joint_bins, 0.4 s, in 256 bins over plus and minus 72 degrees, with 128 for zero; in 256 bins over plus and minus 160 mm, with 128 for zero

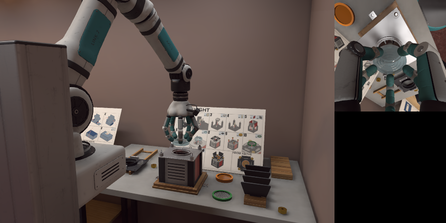R joints 16 23 109 1 48 -106, 544 -132 986, 0 1 -100, 0 100 1, 53, tips 0 -34 145, 34 -11 146, 20 28 146, -21 28 145, -34 -12 146. Torso joints 703. Base. Camera -399 -443 1262, 92 36 -17, 36 -93 -1

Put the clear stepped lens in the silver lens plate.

129 130 128 128 126 127 62 128 128 128 128 128 128 128 128 128 128 128 128 128 128 128 128 128 128 128
